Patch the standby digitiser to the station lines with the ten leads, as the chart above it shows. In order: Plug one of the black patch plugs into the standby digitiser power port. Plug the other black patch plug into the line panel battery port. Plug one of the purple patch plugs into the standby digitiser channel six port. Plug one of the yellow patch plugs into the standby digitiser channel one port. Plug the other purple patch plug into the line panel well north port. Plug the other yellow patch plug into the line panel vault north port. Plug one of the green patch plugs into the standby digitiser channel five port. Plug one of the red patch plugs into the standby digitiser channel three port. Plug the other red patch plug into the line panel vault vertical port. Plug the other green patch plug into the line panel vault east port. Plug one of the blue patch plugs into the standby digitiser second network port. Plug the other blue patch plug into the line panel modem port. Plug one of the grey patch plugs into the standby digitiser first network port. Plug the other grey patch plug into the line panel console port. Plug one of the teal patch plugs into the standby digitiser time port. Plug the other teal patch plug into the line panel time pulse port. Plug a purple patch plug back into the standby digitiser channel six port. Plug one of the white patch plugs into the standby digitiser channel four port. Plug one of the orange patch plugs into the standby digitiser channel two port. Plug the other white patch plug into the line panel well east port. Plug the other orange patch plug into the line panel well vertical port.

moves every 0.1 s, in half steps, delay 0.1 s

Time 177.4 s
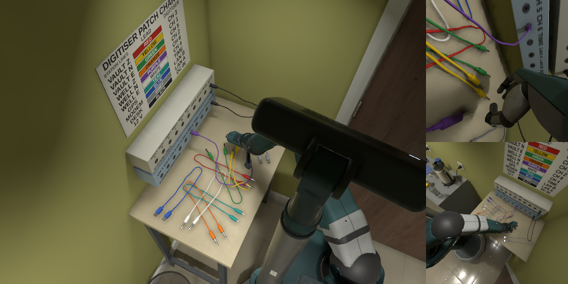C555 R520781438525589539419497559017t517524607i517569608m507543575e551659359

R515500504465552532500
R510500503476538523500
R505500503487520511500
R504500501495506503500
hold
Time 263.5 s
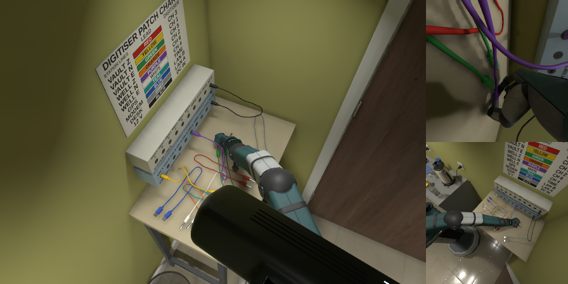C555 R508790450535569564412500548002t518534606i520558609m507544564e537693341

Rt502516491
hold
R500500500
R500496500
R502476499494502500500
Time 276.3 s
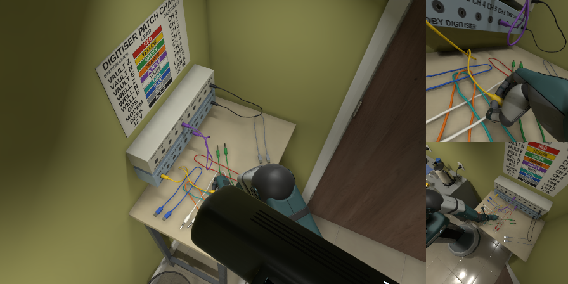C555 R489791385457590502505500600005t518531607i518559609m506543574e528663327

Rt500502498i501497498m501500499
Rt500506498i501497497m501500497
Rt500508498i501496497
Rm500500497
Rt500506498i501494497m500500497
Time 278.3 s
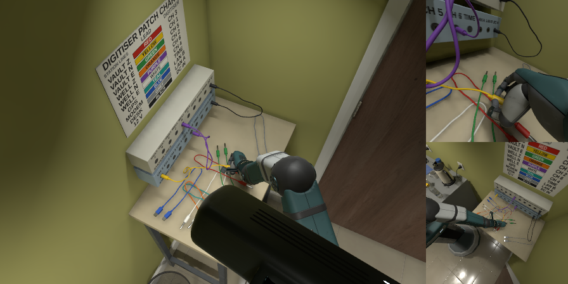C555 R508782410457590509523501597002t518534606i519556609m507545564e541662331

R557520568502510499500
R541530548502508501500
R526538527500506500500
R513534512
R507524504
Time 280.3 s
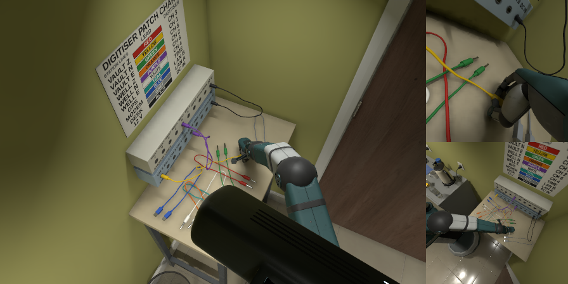C555 R522791427497600500483500598001t519534606i519556609m507545564e545676339

R500502500508466475500
R500504500508466475500
R501504498510466476500
R501504498512468476500
R501504498514468477500
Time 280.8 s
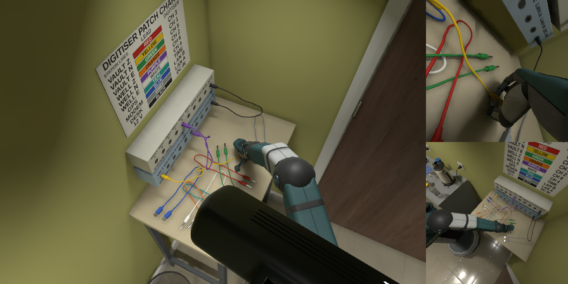C555 R523791428519598511451499587001t519534606i519557609m507545564e544676339

R500504500514468477500
R500504500516470477500
R501504498521470476500
R501504498524472477500
R502504499524474477500
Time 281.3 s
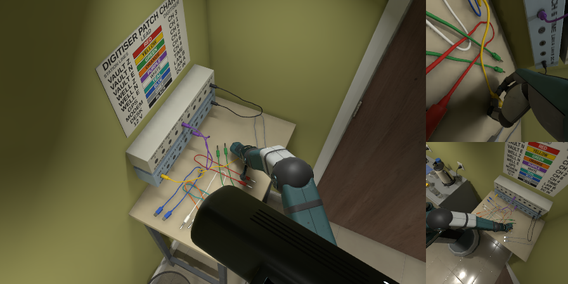C555 R523790429533588535428499569002t519534606i519557609m507545564e543675338

R502504499526476478500
R502504499528478478500
R502504499530478479500
R501502498530482481500
R501502498520490489500
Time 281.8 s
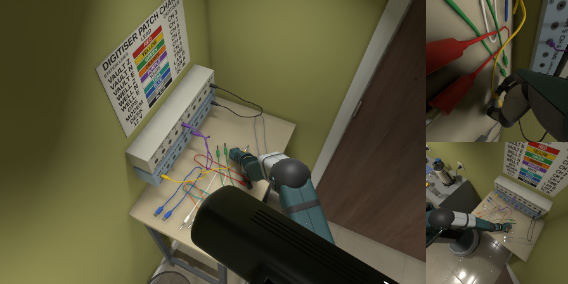C555 R523790429538568563414500551002t519534606i519557609m507545564e542676338

R502502501507496496500
hold
hold
hold
Rt499508496i501490495
Rt500513493i503485491
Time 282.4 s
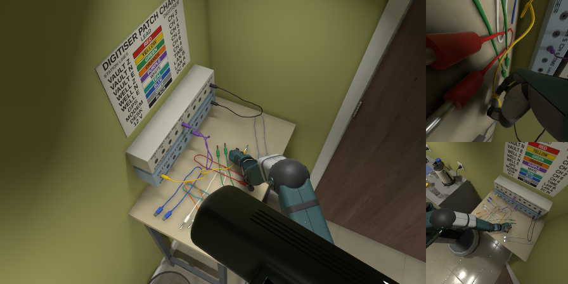C555 R523790429538563568413500549002t519533607i519557609m507545564e541677339

Rt500517490i503482488
Ri504482488
Rm500501499
hold
R502500499
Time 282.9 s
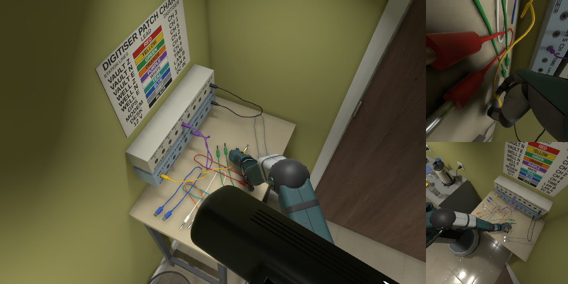C555 R523790430538563568413500549002t518534606i519557609m507545563e541677339

R515484491498504501500
R531464483491506502500
R549436471487510501500
R560414460482512499500
R552400450479506493500
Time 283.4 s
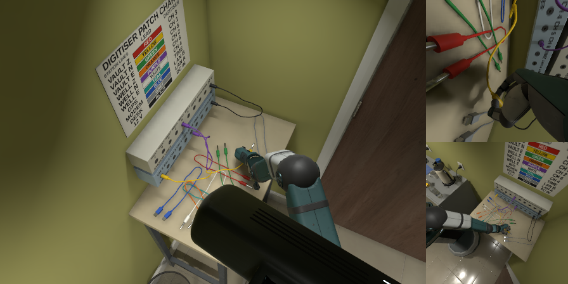C555 R531780424541568561415503553002t517534606i519556609m507545563e545668335

R536396439481496487500
R508400428483482477500
R483402421483468469500
R463408418487458464500
R449416419489448462500
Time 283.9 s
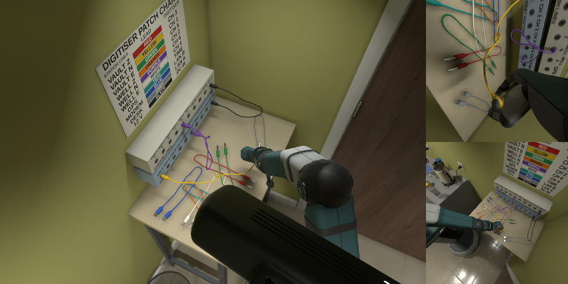C555 R534752405546568558411529536002t517534606i519556609m507545563e549640315

R436422419492442461500
R426426421494436461500
R417430423495432462500
R407436428495428462500
R397450444497428464500
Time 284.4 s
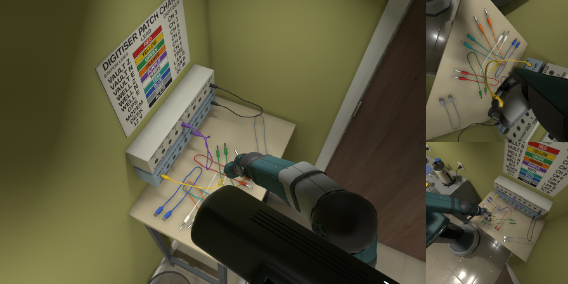C555 R514732384528557578423561483002t517534606i519556609m507545563e549626291

R385466464496430468500
R382490494496442474500
R381510521497454481500
R389522537497468487500
R401526540498478491500
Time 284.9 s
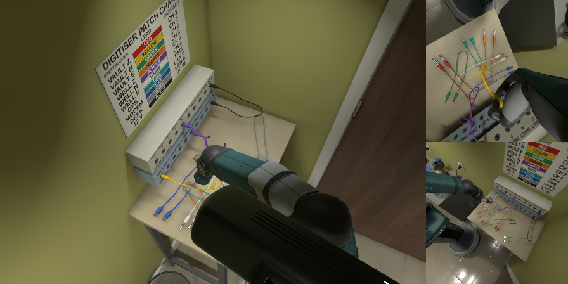C555 R483728382497556583460576448002t517534606i519556609m507545563e539629292

R411522539499484496500
R420516537501488498500
R441510528
R460506519502496501500
R480502507
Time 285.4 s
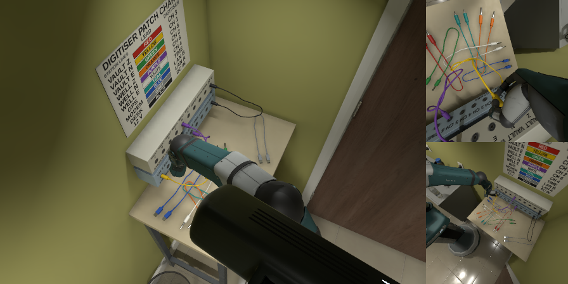C555 R463733392490557581470576443002t517534606i519556609m507545563e525641304

hold
hold
hold
R498498499491508496500
R496498501480516491500
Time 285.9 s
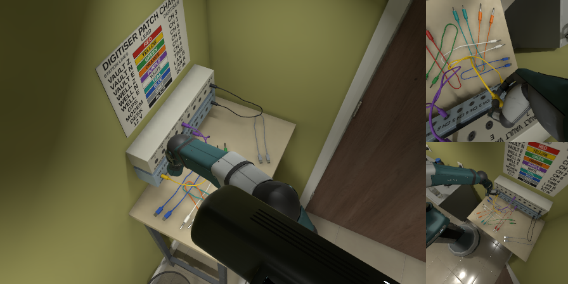C555 R461733392490558581470576443002t517534606i519556609m507545563e524643305

R493498502476518488500
R495498503476518488500
R497498503478520488500
R495498503480518489500
R493498502487510493500
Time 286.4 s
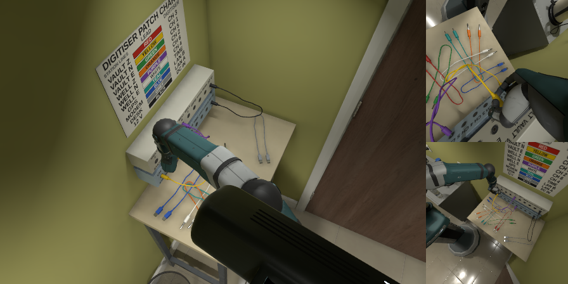C555 R460733392511573567467566433002t517534606i519556609m507545563e518653312

R493500504
R495500505
R493498504
R495500503500500500500
hold
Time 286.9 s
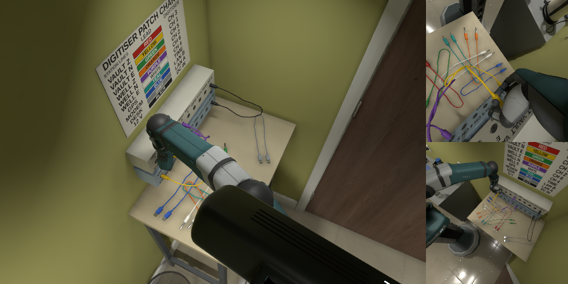C555 R458733393515575564466565431002t517534606i519556609m507545563e515659315

hold
Rt503517490
R500500500502498501500
R498500499509490506500
R498500499518482511500
R498498499523480514500
